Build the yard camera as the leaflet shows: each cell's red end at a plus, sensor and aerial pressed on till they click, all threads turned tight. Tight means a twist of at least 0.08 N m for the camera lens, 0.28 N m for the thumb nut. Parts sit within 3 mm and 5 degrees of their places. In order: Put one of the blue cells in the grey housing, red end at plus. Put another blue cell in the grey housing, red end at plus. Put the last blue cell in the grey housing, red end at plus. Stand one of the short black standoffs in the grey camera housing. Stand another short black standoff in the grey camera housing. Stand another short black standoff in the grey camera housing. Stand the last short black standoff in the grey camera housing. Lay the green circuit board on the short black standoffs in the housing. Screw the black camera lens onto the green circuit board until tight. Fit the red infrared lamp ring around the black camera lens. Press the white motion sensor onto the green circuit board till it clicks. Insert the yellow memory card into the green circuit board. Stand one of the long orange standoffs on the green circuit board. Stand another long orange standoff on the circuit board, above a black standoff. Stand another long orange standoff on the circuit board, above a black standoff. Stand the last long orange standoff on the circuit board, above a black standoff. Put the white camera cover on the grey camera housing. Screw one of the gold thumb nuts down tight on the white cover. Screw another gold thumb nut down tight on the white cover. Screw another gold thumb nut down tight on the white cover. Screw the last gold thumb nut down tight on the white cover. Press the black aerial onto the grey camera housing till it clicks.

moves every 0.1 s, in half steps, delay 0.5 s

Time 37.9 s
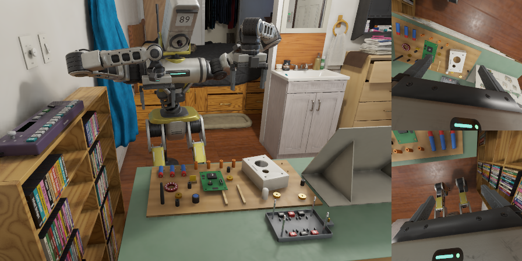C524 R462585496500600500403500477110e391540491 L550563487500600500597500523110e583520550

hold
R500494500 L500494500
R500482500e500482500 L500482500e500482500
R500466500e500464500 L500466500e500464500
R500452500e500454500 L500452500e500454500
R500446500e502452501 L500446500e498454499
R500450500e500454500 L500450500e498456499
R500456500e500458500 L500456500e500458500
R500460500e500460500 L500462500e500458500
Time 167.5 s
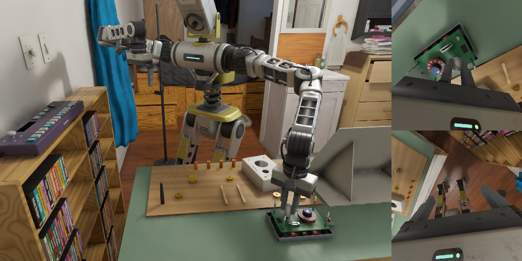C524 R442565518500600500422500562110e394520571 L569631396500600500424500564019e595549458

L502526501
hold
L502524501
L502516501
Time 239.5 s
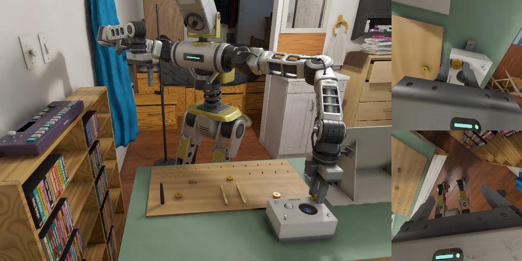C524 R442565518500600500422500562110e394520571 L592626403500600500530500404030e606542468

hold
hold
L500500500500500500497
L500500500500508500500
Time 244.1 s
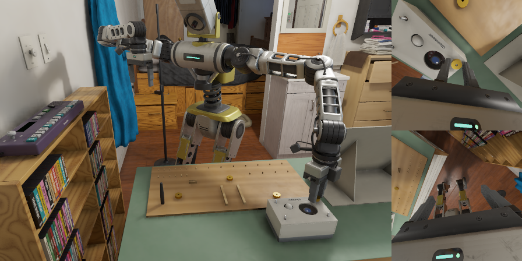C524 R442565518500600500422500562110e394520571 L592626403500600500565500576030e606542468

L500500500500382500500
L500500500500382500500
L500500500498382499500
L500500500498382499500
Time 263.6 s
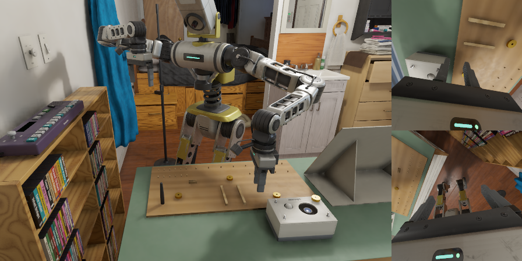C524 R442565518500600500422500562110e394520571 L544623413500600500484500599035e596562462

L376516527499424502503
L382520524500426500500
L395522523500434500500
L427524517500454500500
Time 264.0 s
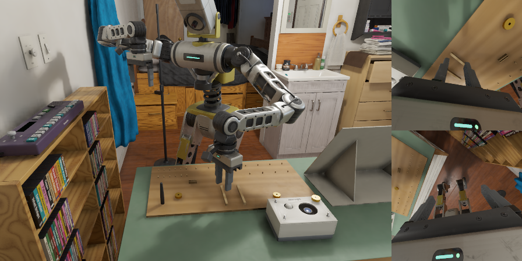C524 R442565518500600500422500562110e394520571 L517626419500600501432500574035e577576458

L459524509499474502500
L483516504499488502500
hold
hold
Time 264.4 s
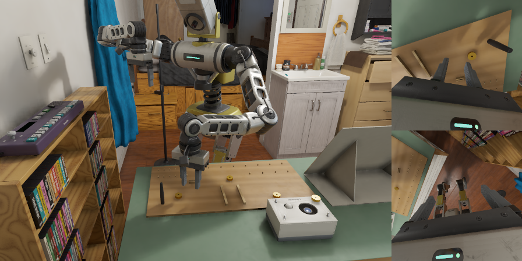C524 R442565518500600500422500562110e394520571 L492630424500600501404500529038e555584458

hold
hold
L500508496500510500500
L502518494500518500500
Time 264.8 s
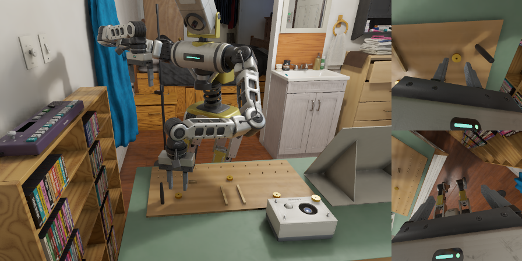C524 R442565518500600500422500562110e394520571 L486633425500600500401500517038e550586459

L502526497500514500500
L500528500
L500526500
L500520500
L499512502
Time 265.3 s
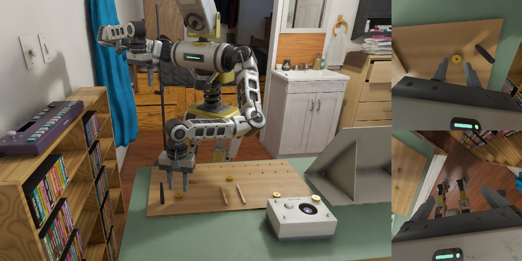C524 R442565518500600500422500562110e394520571 L486635425500600500403500523038e550586459

hold
hold
L500500500500500500477
hold
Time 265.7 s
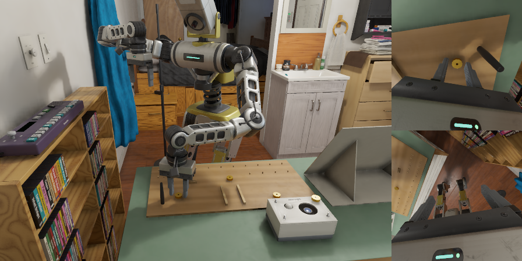C524 R442565518500600500422500562110e394520571 L486640425500600500403500525038e550587460

hold
hold
hold
L500500500500500500493
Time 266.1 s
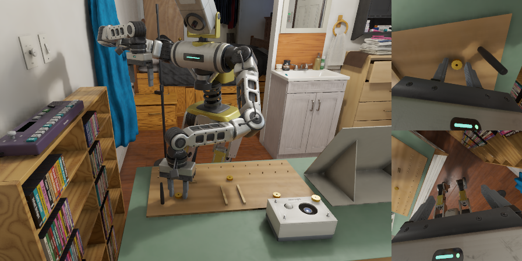C524 R442565518500600500422500562110e394520571 L486641425500600500403500525030e550587460

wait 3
Le508480484
Le513462473
Le512458470
L500500500500500500500e508458472
Le506458475
Le502458478
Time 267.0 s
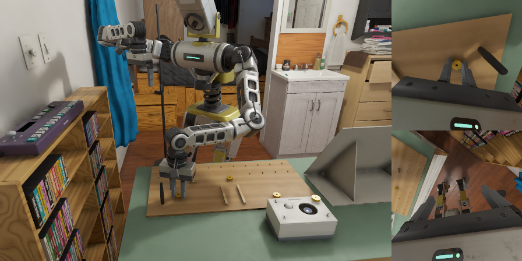C524 R442565518500600500422500562110e394520571 L486641425500600500403500526022e550586458

Le501458479
Le499458480
Le496458481
Le496456483
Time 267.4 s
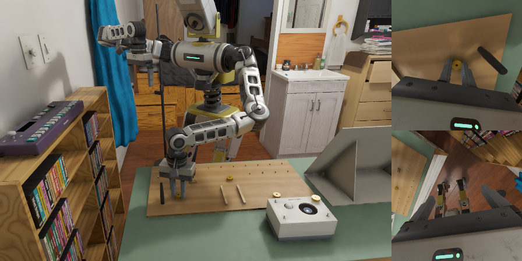C524 R442565518500600500422500562110e394520571 L486641425500600500403500526022e552577453

Le493456486
Le489458488
Le486458489
Le485458490
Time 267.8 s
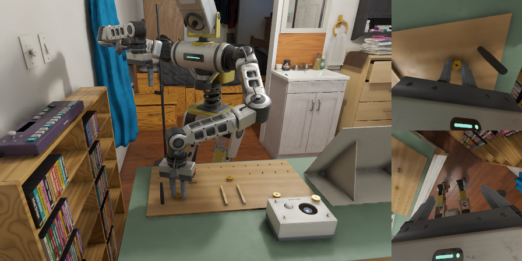C524 R442565518500600500422500562110e394520571 L486641425500600500403500526022e552570449

Le484458492
L500500500e478458493
Le479456496
Le482466498
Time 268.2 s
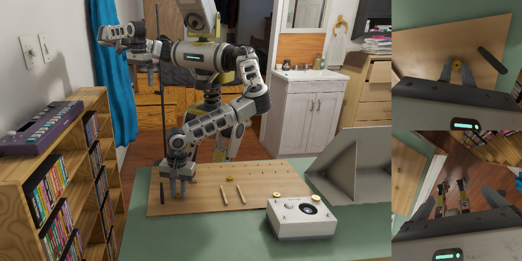C524 R442565518500600500422500562110e394520571 L486641425500600500403500525022e550558445

hold
hold
L501498498
L501482498
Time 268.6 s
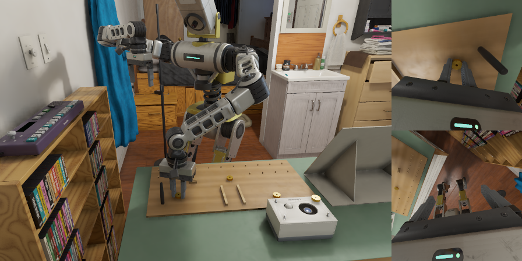C524 R442565518500600500422500562110e394520571 L486641425500600500403500525022e545549444

L506464499500496500500
L530446491500474500500
L558438480500448500500
L584448473500428500500
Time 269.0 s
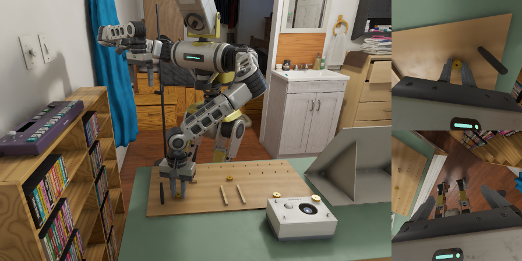C524 R442565518500600500422500562110e394520571 L486641425500600500403500526022e544547444

L595466471501416498500
L600476467501412498500e580482513
L600478467500410500500e581484519
L600480470500410500500e580498523
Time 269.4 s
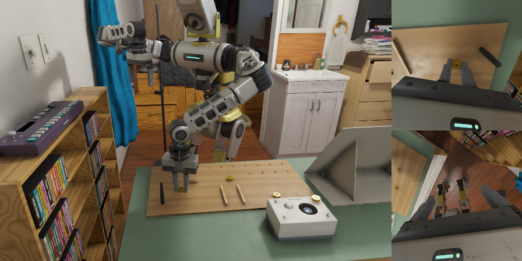C524 R442565518500600500422500562110e394520571 L493630423500600499400500506022e553541443

L602480468501410498500e580510528
L601478465501412498500e571510529
L601478465500412500500e563500531
L600480467500410500500e556498531
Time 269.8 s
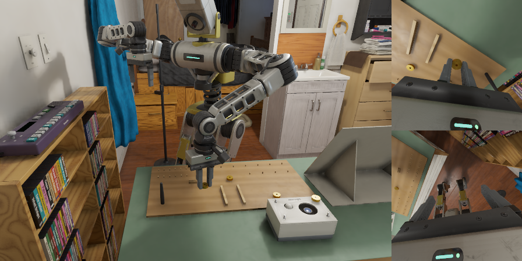C524 R442565518500600500422500562110e394520571 L514624416500600500416500445022e571537446

L600480467500410500500
L596484469500416500500
L588490471500422500500
L563502479501442498500
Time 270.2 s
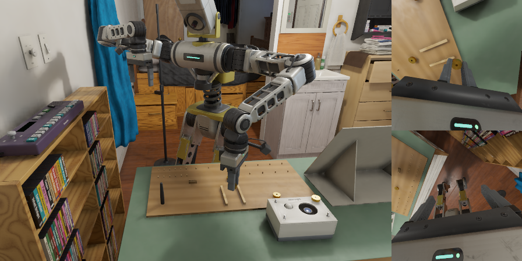C524 R442565518500600500422500562110e394520571 L535619409500600500468500405022e587538452

L538512489501466498500
L518510495498486499500
L507502497498496499500
hold
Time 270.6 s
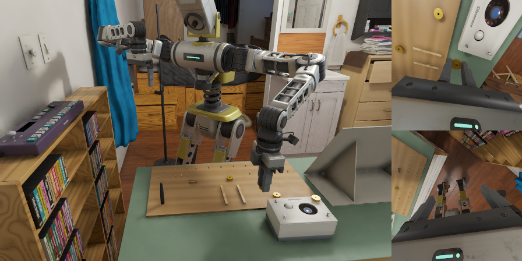C524 R442565518500600500422500562110e394520571 L556616402499600500531500405022e596539458

hold
hold
hold
hold
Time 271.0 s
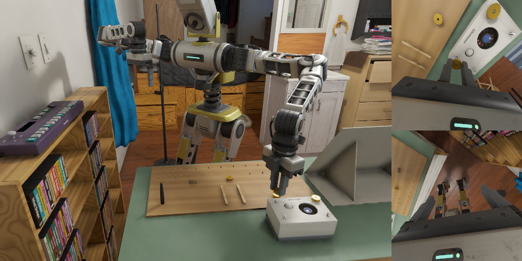C524 R442565518500600500422500562110e394520571 L561618401500600500546500411022e597540459

L498510499
L498520499
L500526500
L500524500
L500526500
L500526500499500502500
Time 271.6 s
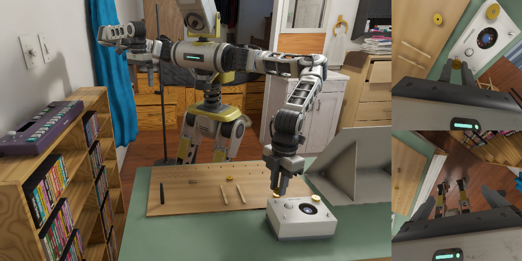C524 R442565518500600500422500562110e394520571 L561618401500600500545500411022e597540459

L500516500
L500506500
hold
hold
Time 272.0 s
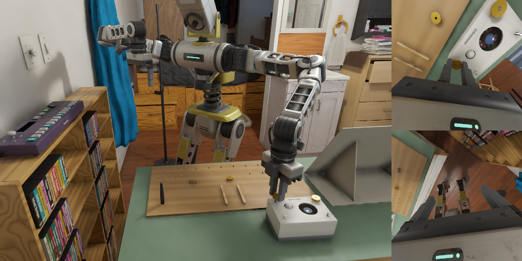C524 R442565518500600500422500562110e394520571 L561624400500600500545500411022e595541458

L500502500500548500500
L500502500500596500500
L500502500500614500500
L500502500500616500500e498496496
L500502500500618500500
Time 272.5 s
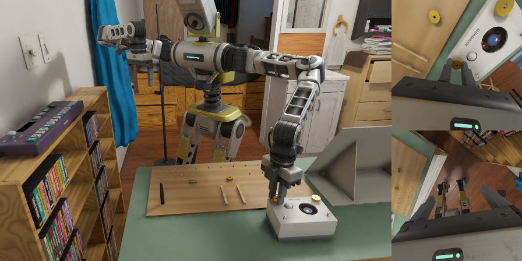C524 R442565518500600500422500562110e394520571 L561626401499600500545500411022e595541457

L500502500500618500500
L500502500500616500500
L500502500500616500500
L500502500500616500500
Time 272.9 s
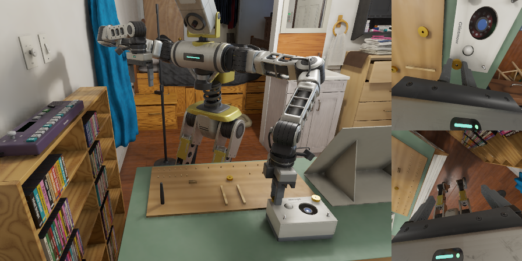C524 R442565518500600500422500562110e394519571 L561626401499600500482500402022e595541457

L500502500500616500500
L500502500500616500500e499498497
L500502500500616500500
L500502500500616500500
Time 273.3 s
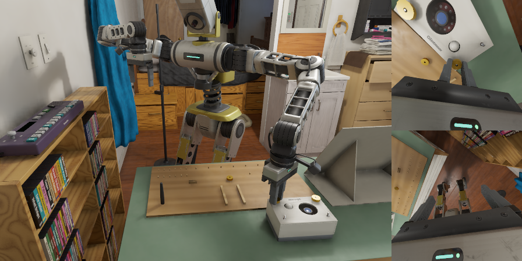C524 R442565518500600500422500562110e394519571 L561626401500600500413500450022e594541457

L500502500500618500500
L500502500500618500500
L500502500500616500500
Re502500501 L500502500500616500500e498496499
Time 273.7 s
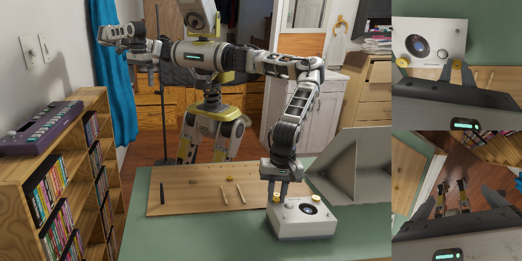C524 R442565518500600500422500562110e394519571 L561626401500600500406500533022e594541457

L500502500500616500500
L500502500500616500500
L500502500500616500500
L500502500500616500500
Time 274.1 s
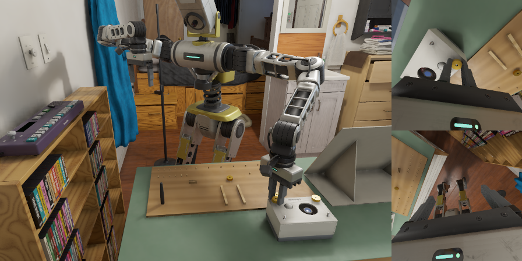C524 R442565518500600500422500562110e394519571 L561626401500600500464500593022e595542457

L500502500500616500500
L500502500500616500500
L500502500500612500500e499496497
L500502500500592500500
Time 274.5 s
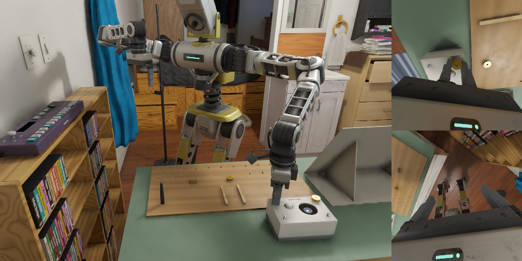C524 R442565518500600500422500562110e394519571 L561626401500600500547500588022e595542457

L500502500500568500500
L500502500500540500500
L500502500500520500510
L500502500500508500507
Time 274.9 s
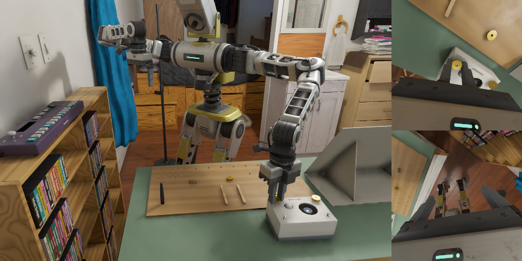C524 R442565518500600500422500562110e394519571 L561626401500600499597500523022e595542458

hold
hold
hold
hold
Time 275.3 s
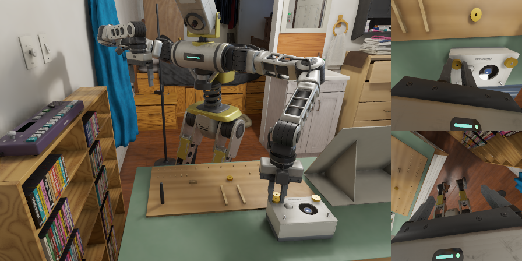C524 R442565518500600500422500562110e394519571 L561626401500600499598500480022e595542458

L500498500500450500500
L500498500500402500500
L500498500500384500500
L500500500502382501500
L500500500502382501500e498496496
L500500500500382500500
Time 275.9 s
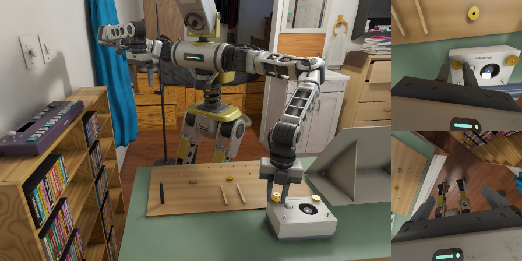C524 R442565518500600500422500562110e394519571 L561626401500600500598500481029e595542458

L500500500500382500500
L500502500500382500500
L500500500500382500500
L500500500500382500500
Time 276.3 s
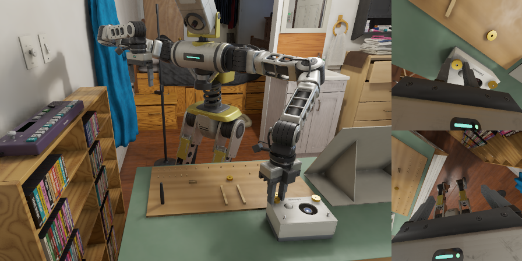C524 R442565518500600500422500562110e394519571 L561626401500600500578500562029e595542457

Re500502500 L500500500500382500500e498494499
L500500500500382500500
L500498500500382500500
L502500501501382498500
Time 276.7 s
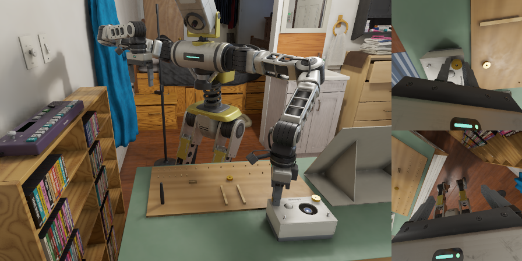C524 R442565518500600500422500562110e394519571 L561626400500600500503500600029e595542458

L500500500500382500500
L498500499500382500500
L500500500500382500500e499496497
L500500500500382500500
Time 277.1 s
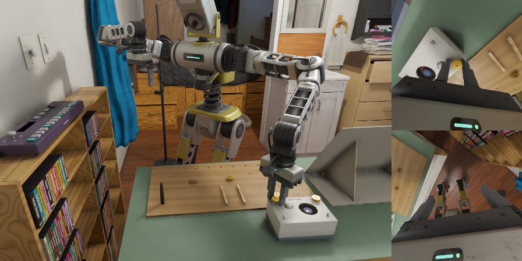C524 R442565518500600500422500562110e394519571 L561626401500600500425500566029e595541457

L500500500500382500500
L500502500501382498500
L500500500500382500500
L500500500500382500500e501496498
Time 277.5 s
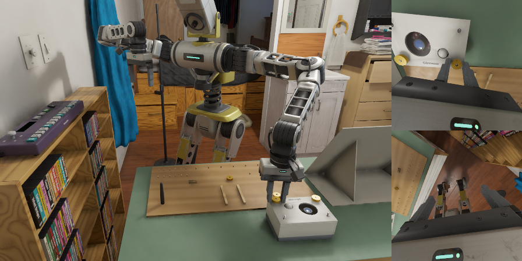C524 R442565518500600500422500562110e394519571 L561626401500600500401500485029e595541457

L500500500500382500500
L498500499500386500500
L500500500500408500500
L502500501500432500500
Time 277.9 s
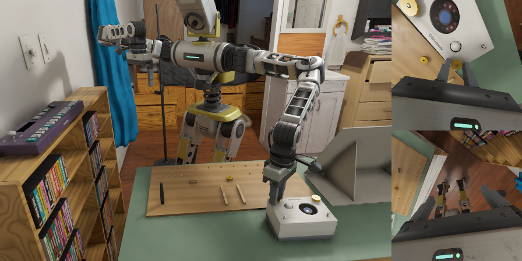C524 R442565518500600500422500562110e394519571 L561626400500600500448500415029e595541457

L500500500500460500500
L500500500500480500492
hold
hold
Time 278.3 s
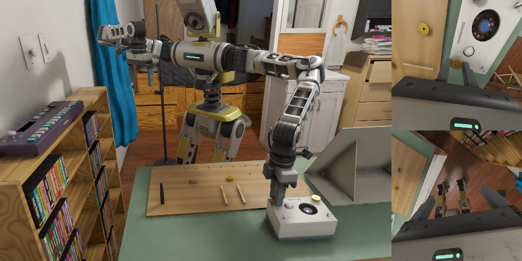C524 R442565518500600500422500562110e394519571 L561626400500600500529500404029e594541457

hold
L500500500500508500500
L500500500500548500500
L500500500500592500500e499496497
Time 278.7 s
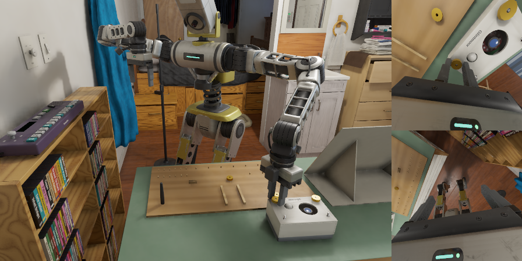C524 R442565518500600500422500562110e394519571 L561626400500600500553500415023e595541457

L500500500500614500500
L500500500500618500500
L500500500500618500500
L500500500500618500500
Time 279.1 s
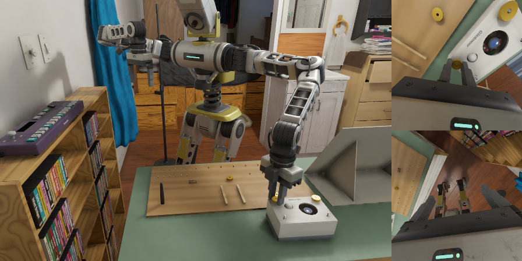C524 R442565518500600500422500562110e394519571 L561626400500600500548500412023e595541457

L500500500500618500500
L500500500500618500500
Re502500501 L500500500500618500500e498494499
L500500500500618500500
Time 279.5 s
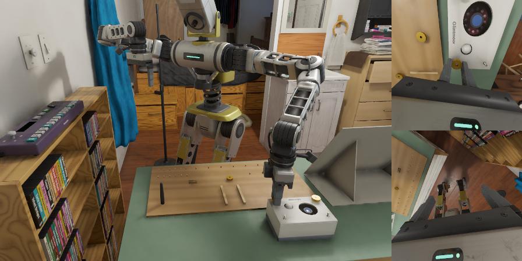C524 R442565518500600500422500562110e394519571 L561626401500600500468500405023e595541457

L500500500500618500500
L500500500500620500500
L500500500500620500500
L500500500500618500500
